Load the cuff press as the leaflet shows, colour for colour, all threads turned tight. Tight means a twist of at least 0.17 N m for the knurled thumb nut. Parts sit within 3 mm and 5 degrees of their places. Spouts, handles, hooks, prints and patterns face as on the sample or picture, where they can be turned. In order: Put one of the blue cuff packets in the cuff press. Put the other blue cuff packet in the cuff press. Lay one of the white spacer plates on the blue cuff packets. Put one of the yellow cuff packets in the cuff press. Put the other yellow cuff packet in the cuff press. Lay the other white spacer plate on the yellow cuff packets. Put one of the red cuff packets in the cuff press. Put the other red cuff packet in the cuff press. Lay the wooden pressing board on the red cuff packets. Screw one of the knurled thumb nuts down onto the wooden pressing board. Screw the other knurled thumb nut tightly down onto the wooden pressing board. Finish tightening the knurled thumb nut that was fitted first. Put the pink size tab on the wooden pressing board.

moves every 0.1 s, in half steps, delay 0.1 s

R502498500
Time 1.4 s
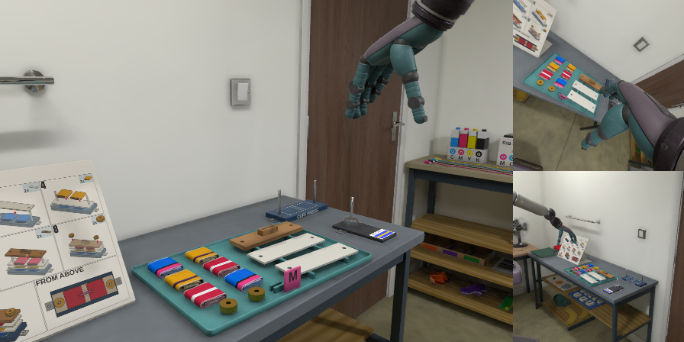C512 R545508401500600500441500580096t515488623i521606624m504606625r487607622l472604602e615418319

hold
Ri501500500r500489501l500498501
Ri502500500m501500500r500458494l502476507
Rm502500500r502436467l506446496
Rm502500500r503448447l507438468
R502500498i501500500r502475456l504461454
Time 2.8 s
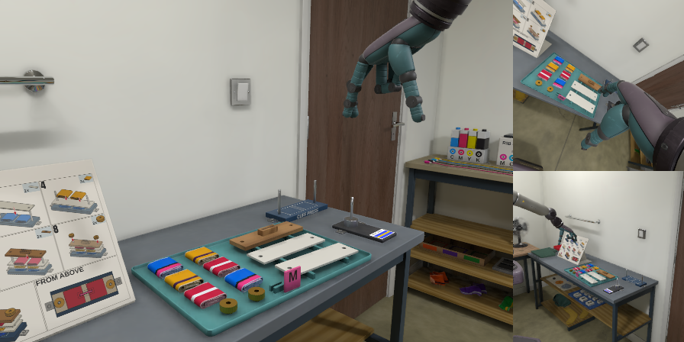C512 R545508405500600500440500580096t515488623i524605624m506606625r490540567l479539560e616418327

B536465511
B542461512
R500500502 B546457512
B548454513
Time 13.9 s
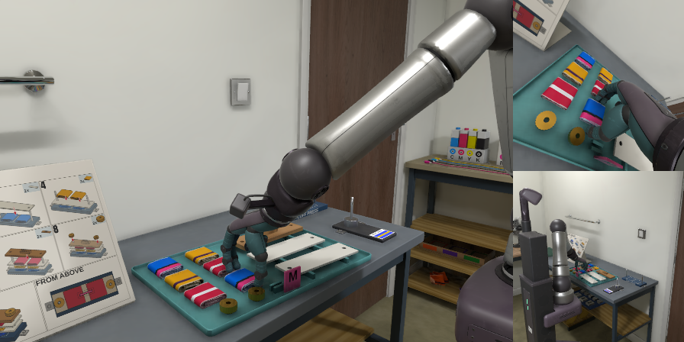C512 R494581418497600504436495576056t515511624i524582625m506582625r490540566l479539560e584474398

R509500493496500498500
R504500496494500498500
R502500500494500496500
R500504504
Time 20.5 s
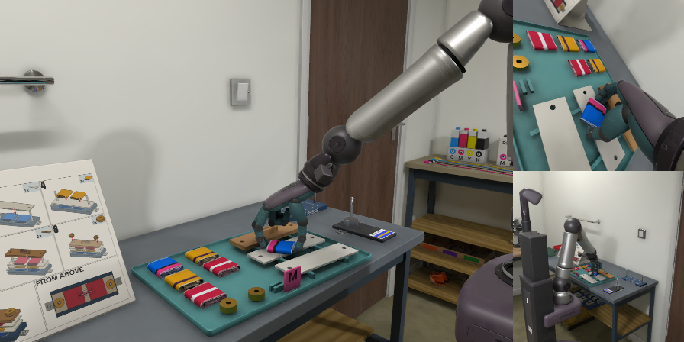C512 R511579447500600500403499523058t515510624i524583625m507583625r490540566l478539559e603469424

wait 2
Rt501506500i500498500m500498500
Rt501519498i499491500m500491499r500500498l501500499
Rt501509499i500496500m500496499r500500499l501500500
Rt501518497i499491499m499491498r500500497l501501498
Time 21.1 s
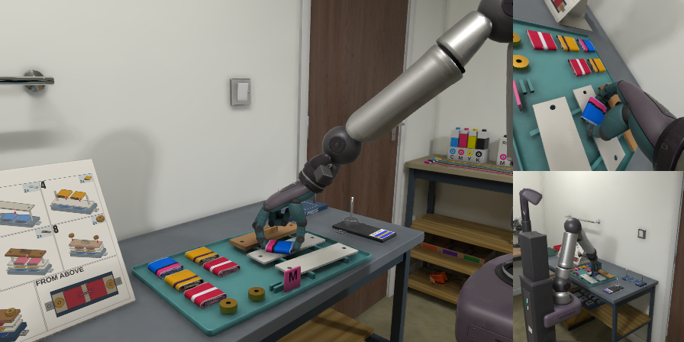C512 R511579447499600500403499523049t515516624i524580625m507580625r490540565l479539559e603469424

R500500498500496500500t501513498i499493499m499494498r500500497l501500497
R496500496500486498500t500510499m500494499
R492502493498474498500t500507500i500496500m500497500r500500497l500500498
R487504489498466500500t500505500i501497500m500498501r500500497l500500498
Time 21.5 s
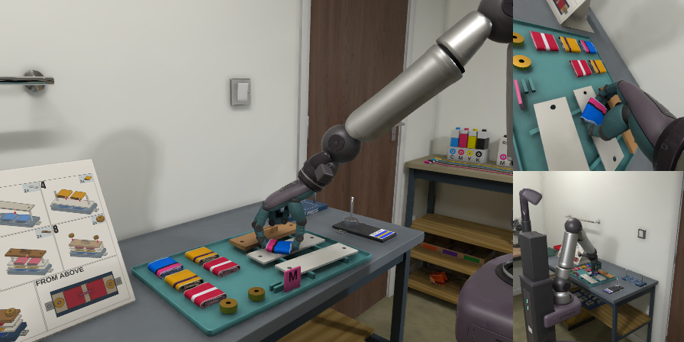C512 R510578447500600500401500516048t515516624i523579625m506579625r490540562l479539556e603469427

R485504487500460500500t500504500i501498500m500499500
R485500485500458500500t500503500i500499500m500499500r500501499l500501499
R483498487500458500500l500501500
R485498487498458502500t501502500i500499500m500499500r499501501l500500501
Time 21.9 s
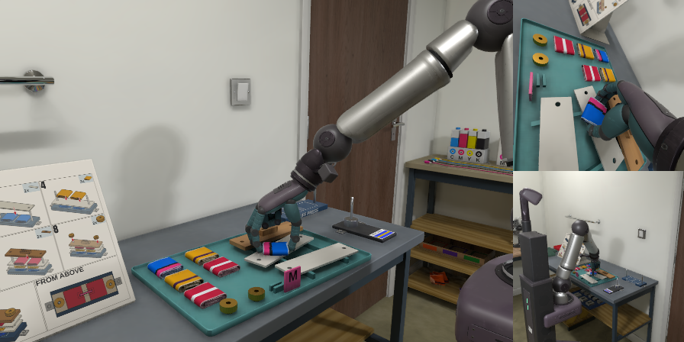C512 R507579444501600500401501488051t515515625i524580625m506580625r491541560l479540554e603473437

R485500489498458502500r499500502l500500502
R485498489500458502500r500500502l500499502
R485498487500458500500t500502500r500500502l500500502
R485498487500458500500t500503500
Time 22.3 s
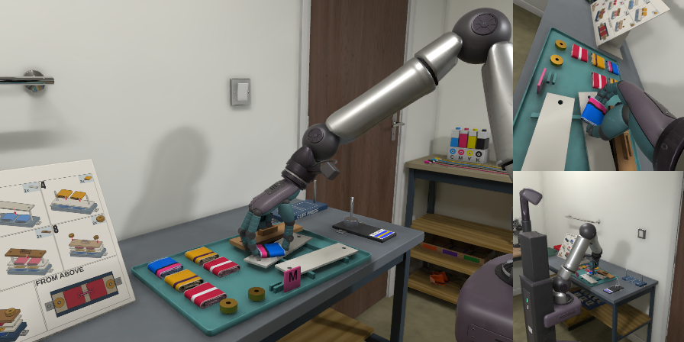C512 R504579442500600500406500466051t515514625i524580625m506580625r490541562l478540556e602478448

R485500487500460500500
R483500487500460500500t500504499
R485500487500462500500
R487500489500468500500
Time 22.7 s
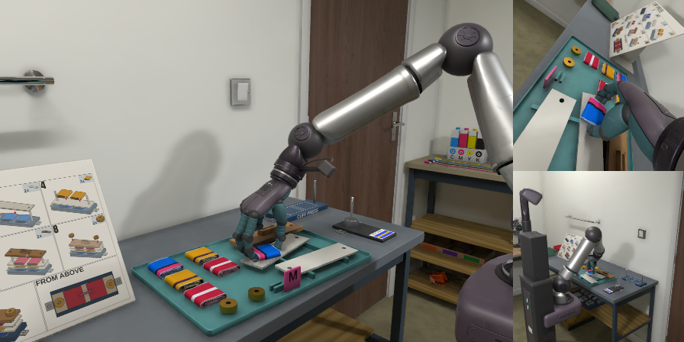C512 R501579440500600500419500441050t515515624i524580625m506580625r490541563l478540557e599483455

R492500493498478502500t500502500
hold
R500498498500496500500
R502498500t499501500r500500501
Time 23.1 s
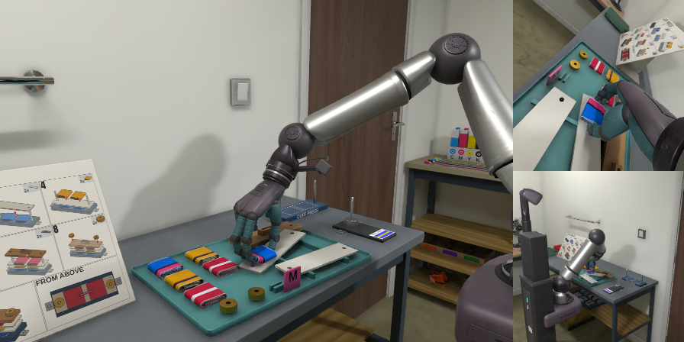C512 R500579439500600500423500436049t515516624i524580625m506580625r490541563l478540557e597486458

R502498500500500500500
Rl501499501
hold
hold
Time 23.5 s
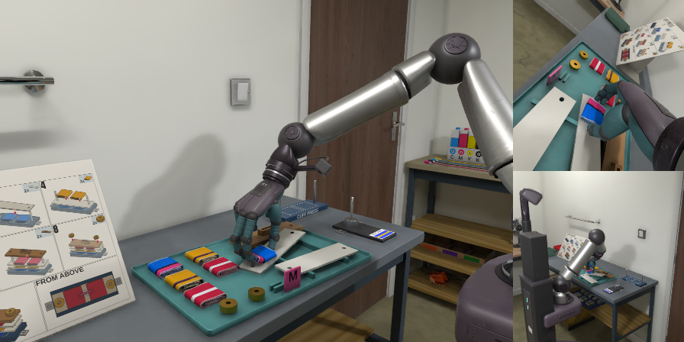C512 R500579439500600500423500436049t515516624i524580625m506580625r490541564l479539558e597486458

Rt501500500r500500501
R502496500
R502492500
R502490500
R502488498
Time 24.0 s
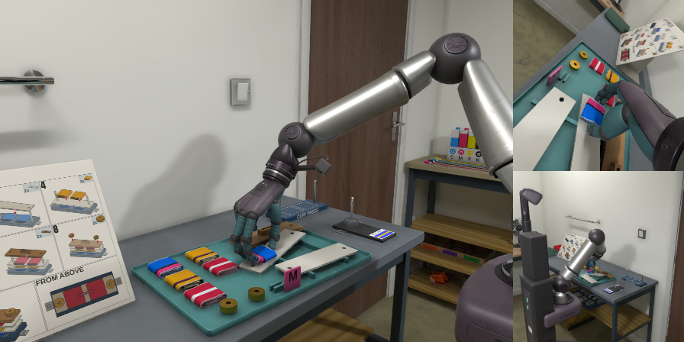C512 R500578439500600500423500436049t515515624i524579625m506579625r490540565l479539558e597485458

R502488498
R502488500
R502490500t500499500r500500501l500500502
hold
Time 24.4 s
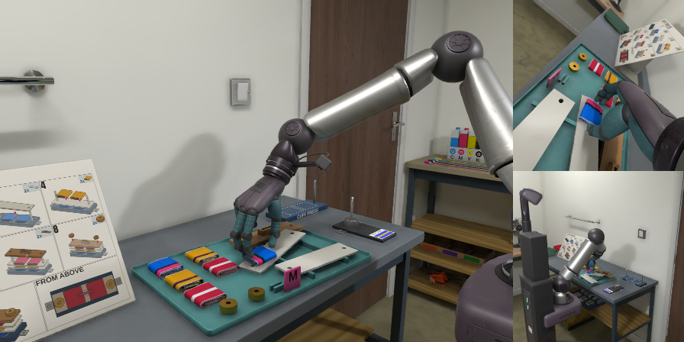C512 R500576439500600500423500436049t515516624i524579625m506579625r490540565l479539558e598485457

Rr500500501l500500501
hold
Rt500499500
R500496498502500496500
R494486496511500487500
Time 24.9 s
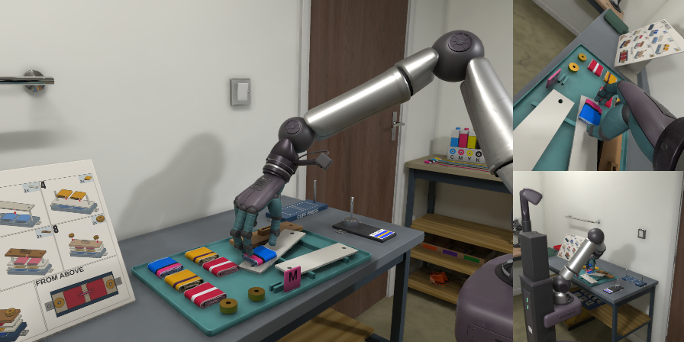C512 R500576439501600500423500436050t515514624i524579625m506579625r490540566l479539559e598484457

R490478495517500481500
R490480495513500485500
R496488498507500492500
hold
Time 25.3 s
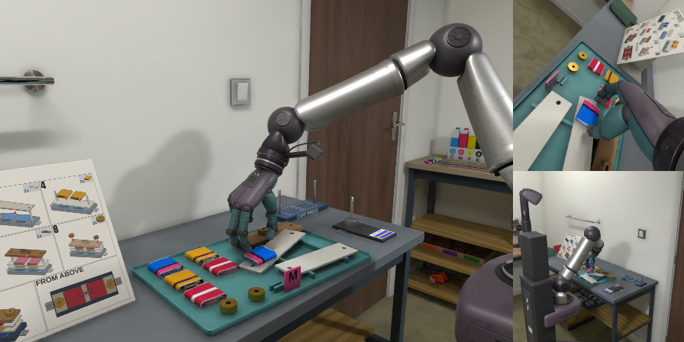C512 R499573438510599507424512436050t515514624i524579625m506579625r490540566l479539559e593482451

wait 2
Ri500501500
Rt500496501i499506501m500493497
Rt500487501i496515501m499478486
Rt500479500i495522500m499468467
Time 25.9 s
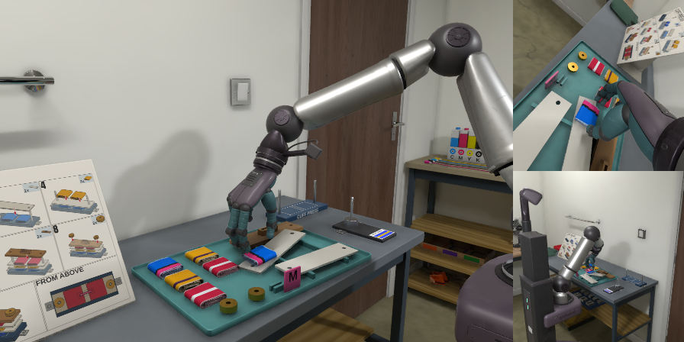C512 R499573438510599508424512436053t515510625i523586626m506571621r490540566l479539559e593482451

Rt500478498i494520498m500474459
Ri494512497m501486468
Ri496504498
Rm500498493
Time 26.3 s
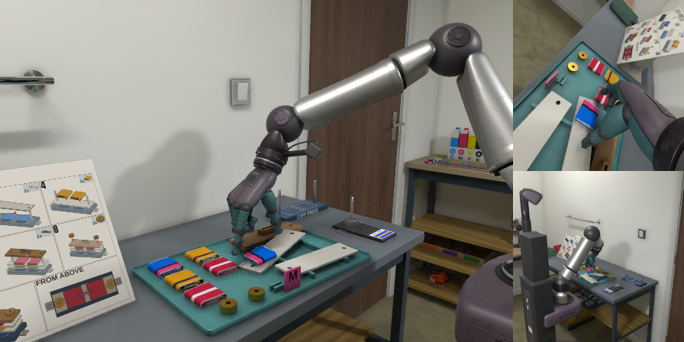C512 R499573438510599508424512436071t515488623i515605624m506544579r490540566l479539559e593482451

Rm500500495
Rt500504501i500497501
Rt500511501i500483498
Rt500514501i500482497
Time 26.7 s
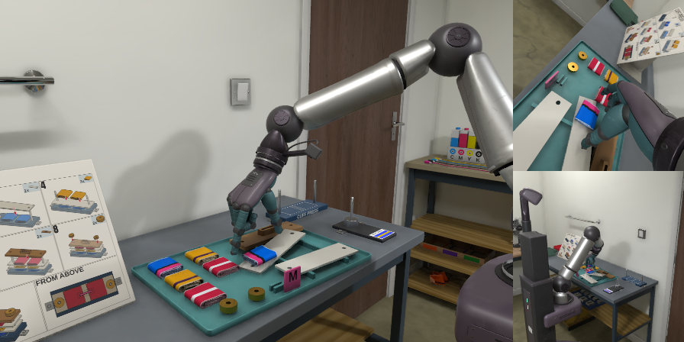C512 R499573438510599508424512436064t515492624i515600625m506544575r490540566l479539559e593482451

Rt500512498i500486493
Rt500510493i500494493
Rt500508494i500498499
Rt500507502i500494499m500500498r500500499l500500499
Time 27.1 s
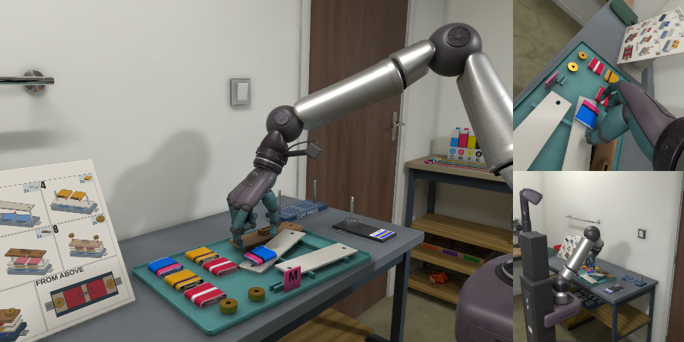C512 R499573438510599508424512436041t515508619i515584617m506544575r490540566l479539559e593482451

Rt500499502i500499497m500499500r500500501l501500500
Rt500501495
Rt500503496i500500501m500500501r500500501
Rt500499497i500502501
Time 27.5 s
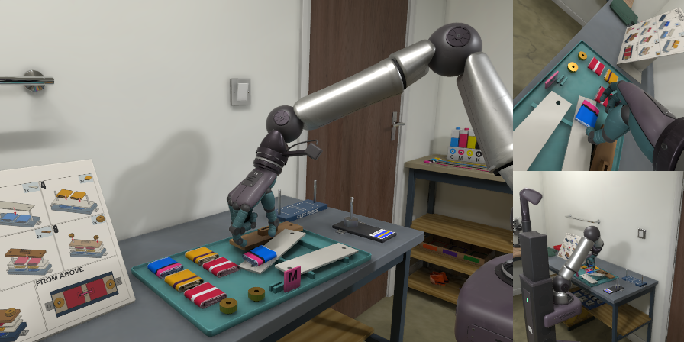C512 R499573438510599508424512436037t516510618i515583615m506543574r490540566l479539559e593482451

R502506500t500501499i500498499
R502516500t500506499i501493497m500500498r500500498l500500498
R502528500t500514498i501487496m500500497r500500497l500500497
R504536500t500499497i500503500m500500501r499500500l500500501
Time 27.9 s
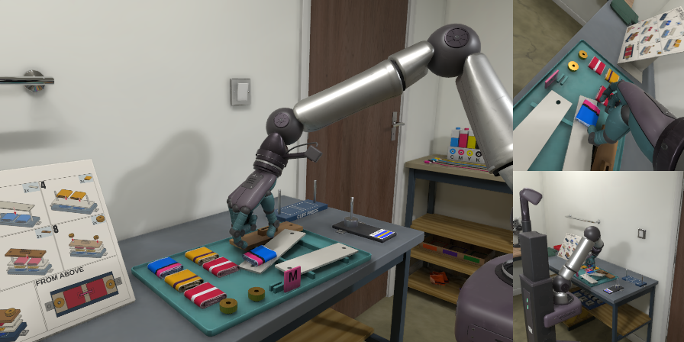C512 R499575439510599508424512436029t515516617i516576614m506544573r490540565l479539558e592483452

R502532500m500500502r500500501l500500502
R502522498m500500502r500500502l500500502
R502510498
hold
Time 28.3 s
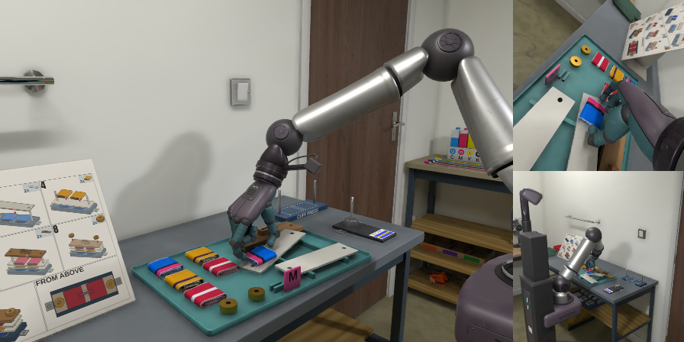C512 R499580438510599508424512436037t516511614i515583615m506543575r490540566l479539560e591484453

R502500500
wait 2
Rt500501498i500498497
Rt500505493i500495493
hold
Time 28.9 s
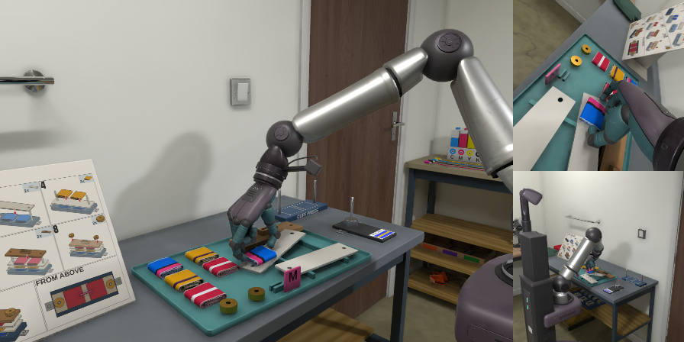C512 R499580438510599508424512436033t516514610i515579610m506543575r490540566l479539560e591485453

Rt500504495i500496496
Rt501504498i501497499
Rm500500499r500500499
Rm500500499r499500500
R502496500500498500500t500503499i500496499r500500499l500500499
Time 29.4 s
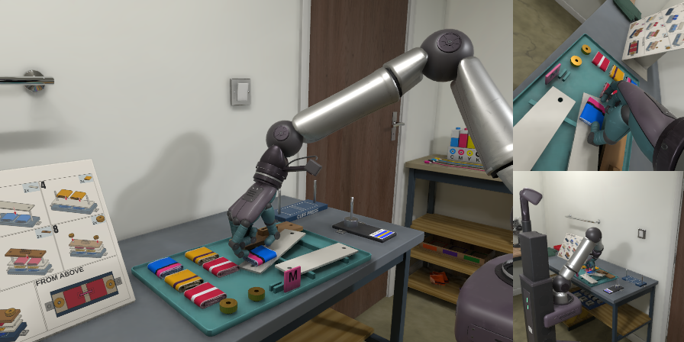C512 R499580438510599508424512436026t516518607i517576608m506544574r490540566l479539560e591485453

R502482500502484498500t499500500i500499500m500500501r500500501l501500500
R504468498502470498500m500500501l501500500
R506460494502460498500t500499500i500502500
R511464493502462500500
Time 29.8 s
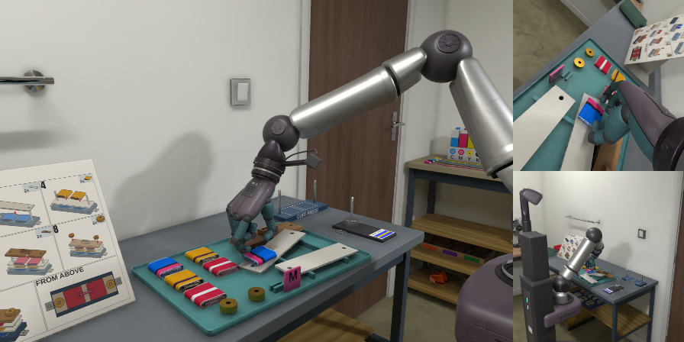C512 R499576438509599510434514426025t516519607i517575608m506543575r490540566l479539560e590485454

R510474495502474500500
hold
hold
hold
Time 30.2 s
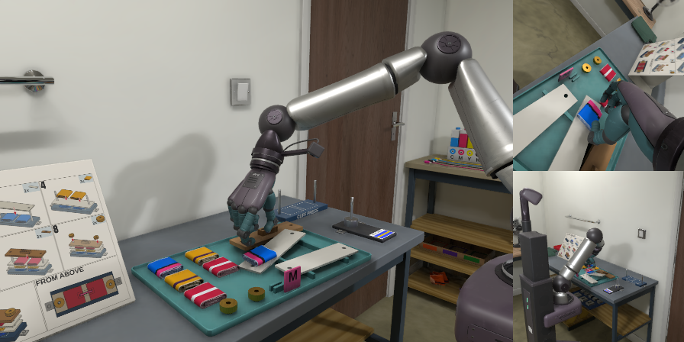C512 R500573438508599512443514419026t516519606i516575607m506543575r490540567l479539560e591486455

hold
Rt500499501i500501502
Rt501495508i500507510m500501511
Rt502485516i501519517m499512532
Rt499476516i505528513m499541547
Rt498475509i507521506m500554539
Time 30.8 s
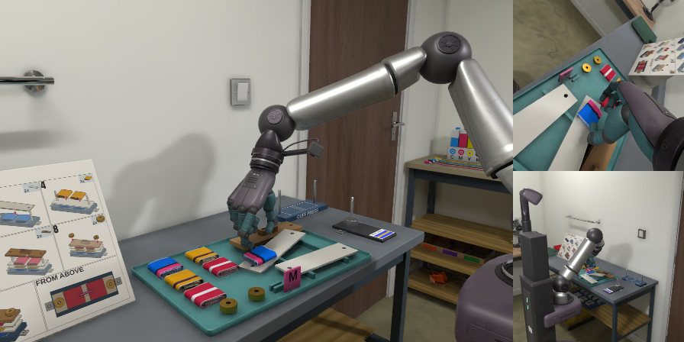C512 R500573438508599512443514419044t518510618i516590622m505547596r490540567l479539560e591486455

Rt501484502m501546519
Rt499492499i503502500m501527503
Rm501513499
hold
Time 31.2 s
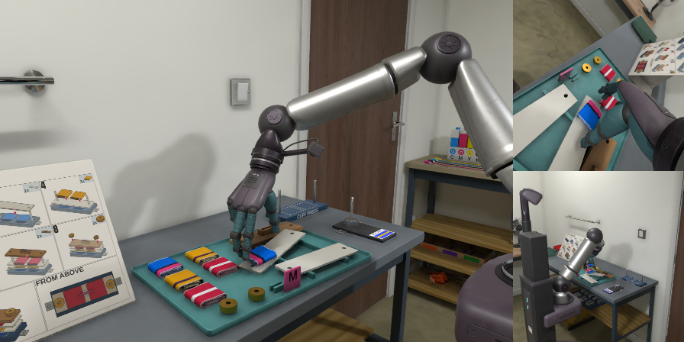C512 R500573438508599512443514419096t516488623i523606624m506601626r490540567l479539560e591486455

R502502498t499505501i500494502m500498500r500500499
R502506498t500520504i500487503m500488500r500500498l500500498
R502516500t500507502i500495501m500498500r500500499l499500500
R502530500t500520502i500490501m500493500r500500498l500500499
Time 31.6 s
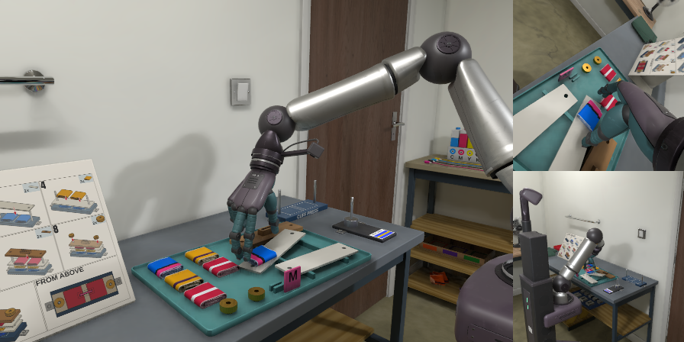C512 R500574437508599512443514419084t515498626i523597627m506598625r490540565l479539559e590486455

R502534500t500493498i500504499m500503500r500500501l500500501
R502528498
R502516500
hold
